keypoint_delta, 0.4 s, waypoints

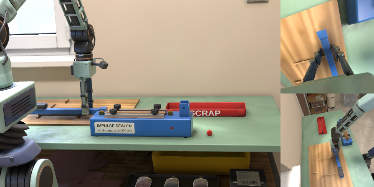R -221 454 1706, -1 100 0, -18 0 -98, 42. Base. Camera 504, -1 23 97, 100 5 0

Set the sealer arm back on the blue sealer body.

R500500500494499469506499532 B500500500
